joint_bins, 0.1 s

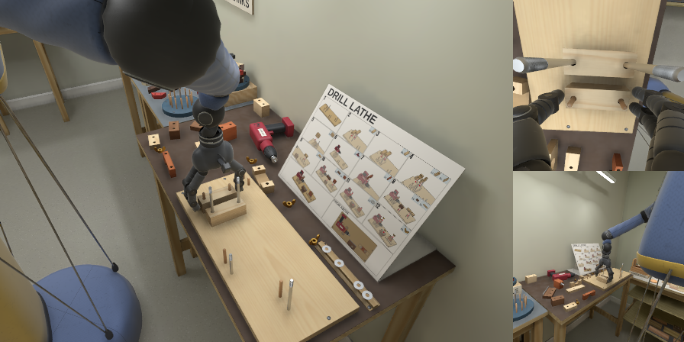R joints 82 61 -117 116 -60 -19 -36, 550 -397 58, 0 -1 -100, -100 6 0, 116, tips 0 -70 177, 15 68 178, -15 68 178. Torso joints 937. Base. Camera 244 -1098 749, 41 66 -63, 85 -53 0

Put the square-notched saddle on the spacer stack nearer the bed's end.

129 128 129 129 126 129 129 194 128 128 128 128 128 128 128 128 128 128 128 128 128
